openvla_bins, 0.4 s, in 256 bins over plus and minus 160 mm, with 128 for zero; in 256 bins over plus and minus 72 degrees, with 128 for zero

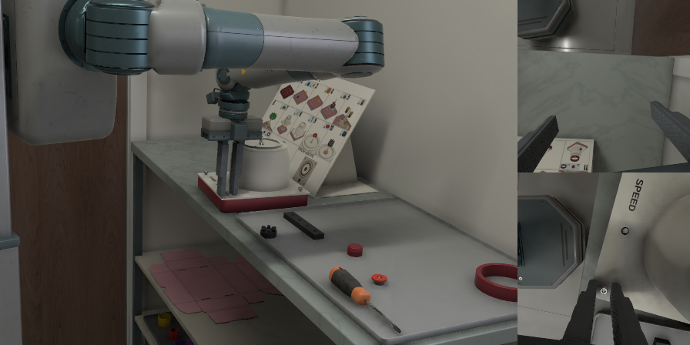R -71 38 1625, -8 97 25, 88 -4 47, 19. L -204 -300 1990, -5 96 28, -59 -26 76, 128. Base. Camera 554, 5 -96 -28

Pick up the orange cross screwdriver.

134 114 115 128 128 128 38 128 128 128 128 128 128 255 128 128 128
